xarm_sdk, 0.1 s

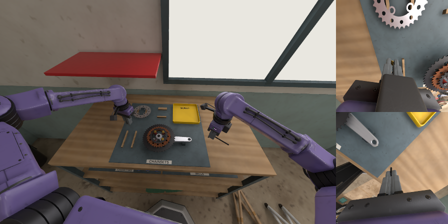R 470 -129 124, 0 0 -100, 89 -45 0, 4. L 492 340 76, -1 0 -100, -15 -99 1, 8. Base. Head 13 46. Camera 129 18 598, 68 15 -72, 22 -98 0
right.set_servo_cartesian([469.9, -128.9, 123.9, 179.8, 0.0, 63.1])
right.set_gripper_position(38)
left.set_servo_cartesian([492.0, 340.3, 75.7, 179.7, 0.4, -8.6])
left.set_gripper_position(74)
base.move(0.0, 0.0, 0.0)
head.move(12.6, 45.8)

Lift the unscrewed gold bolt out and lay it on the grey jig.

right.set_servo_cartesian([469.9, -129.2, 123.6, 179.9, 0.1, 63.1])
right.set_gripper_position(0)
left.set_servo_cartesian([506.5, 376.4, 53.5, 179.9, -0.1, -34.6])
left.set_gripper_position(0)
base.move(0.2, 0.0, 0.0)
head.move(12.5, 45.9)
